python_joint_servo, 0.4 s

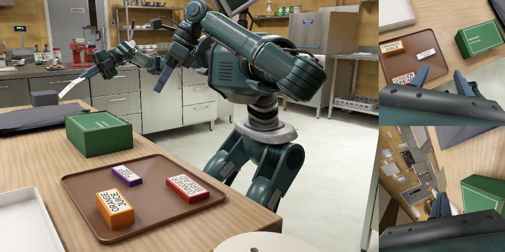R joints 68 58 -57 115 -133 52 137, 584 -199 212, 85 33 -41, -42 -4 -91, 0. L joints 86 66 -54 124 -91 92 35, 430 243 235, 48 -19 -86, -38 -93 0, 60. Torso joints 314. Base. Camera 685 1055 372, -37 -88 -28, -92 39 -1
right.servo_j([1.179, 1.020, -0.996, 2.014, -2.318, 0.902, 2.384])
right.gripper.move(0.000)
left.servo_j([1.498, 1.154, -0.940, 2.168, -1.590, 1.614, 0.604])
left.gripper.move(0.060)
torso.move(0.314)
base.move(0.000, 0.000, 0.000)

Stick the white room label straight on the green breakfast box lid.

right.servo_j([1.177, 1.022, -0.996, 2.011, -2.314, 0.897, 2.380])
left.servo_j([1.500, 1.147, -0.942, 2.165, -1.593, 1.618, 0.607])
base.move(-0.057, 0.042, 0.102)
